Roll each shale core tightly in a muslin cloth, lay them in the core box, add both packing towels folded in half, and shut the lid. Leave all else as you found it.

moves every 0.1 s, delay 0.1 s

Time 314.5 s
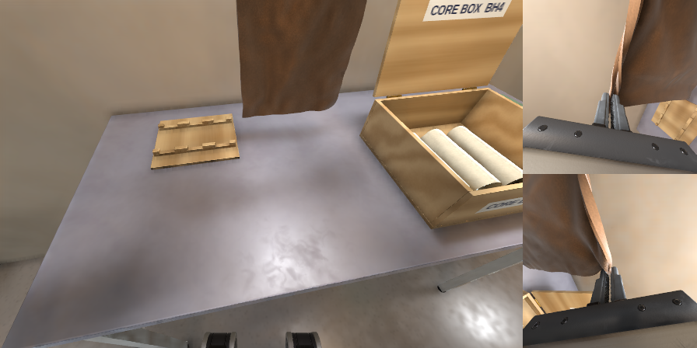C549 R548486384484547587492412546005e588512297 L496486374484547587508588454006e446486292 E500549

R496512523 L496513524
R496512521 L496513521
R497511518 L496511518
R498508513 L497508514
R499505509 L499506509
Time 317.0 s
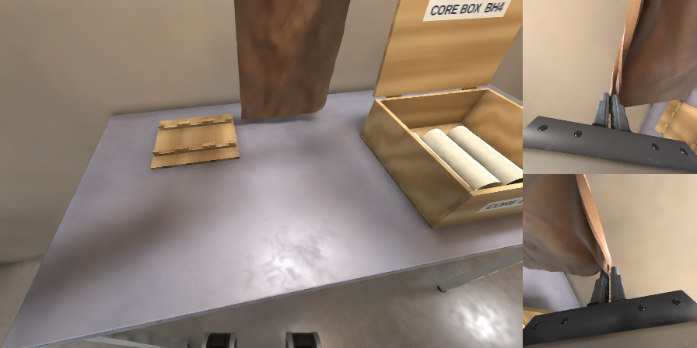C549 R546497396484548587492412547005e584516300 L493497386484548586508588453006e448493297 E500549

R502517490e513509496 L501518490498500499500
R502519489497500500500 L502519489497500500500
R503520485496500500500 L502520485496500500500e492500500
R504521481496500499500 L504521481495500499500e491499499
R504521477496500499500 L504521477495500499500
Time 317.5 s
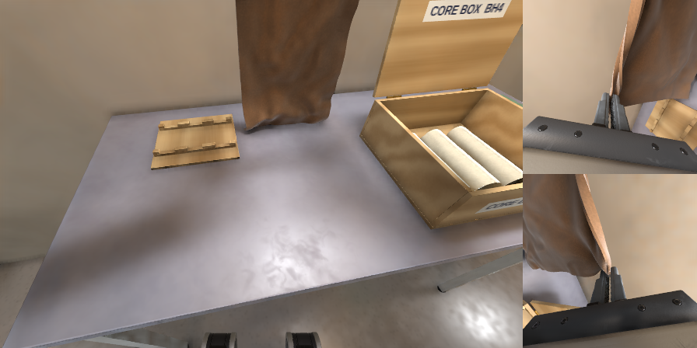C549 R547507390485552584491414551005e591521298 L494507381484552584509585449006e443494298 E500549

R505522475495500499500 L504522474495500499500
R506524472494500499500 L505523472495500499500
R506524470495500499500 L506524471495499500500
R506524470495500500500 L506524470495499500500
R506524471494499500500 L505524471495500499500
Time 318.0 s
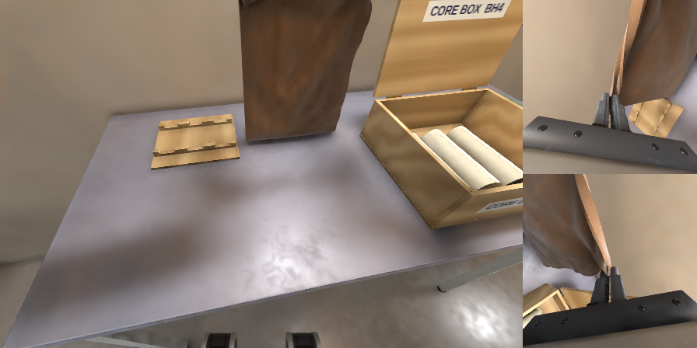C549 R550520375486559580489419558005e603529290 L498521365485560579511580441006e438496298 E500549

R505524472494499499500 L504524472495500499500e495502500
R505524473494500499500 L505524473495500499500
R505524474494500499500 L505524474494500499500
R505525474493500499500 L504525475493500499500
R505526475492500498500 L504526475492499499500
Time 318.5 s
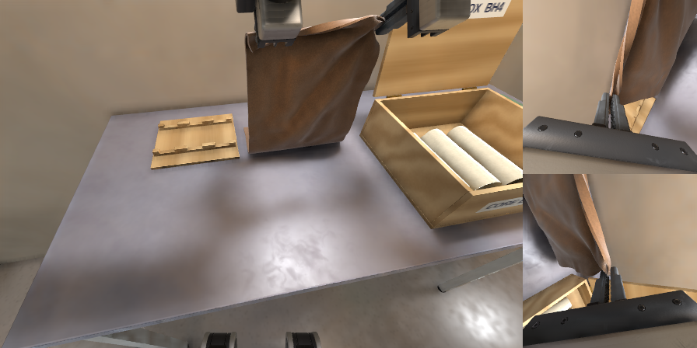C549 R553533360487567573488425566005e611534283 L500533350487567573512574434006e436498299 E500549

R505526475492500498500 L505526475492500499500
R505525475493500499500 L505526475493500499500
R504525475493500499500 L504525475493500499500
R504525475492500499500 L505526475493500499500
R505526476492500499500 L505526476493500499500e504507503
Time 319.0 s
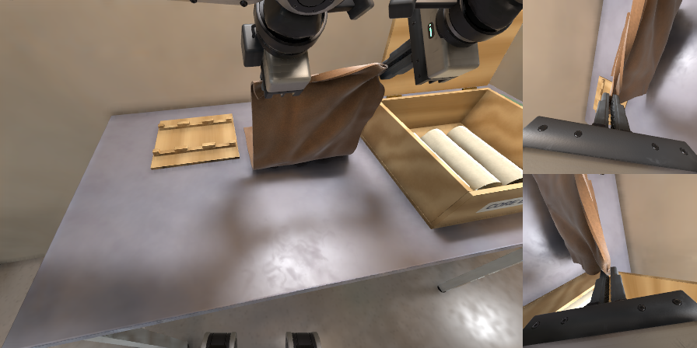C549 R555546347488575565486434574005e616537277 L502546338488576564514565425005e437502301 E500549

R505526476492500499500e509500485 L504525476493500499500
R505525476493500498500 L504524476493500499500
R504524476492500498500 L504524476492500499500
R504524477492500499500 L504525476492500499500
R505524477491500499500 L505524477492500498500
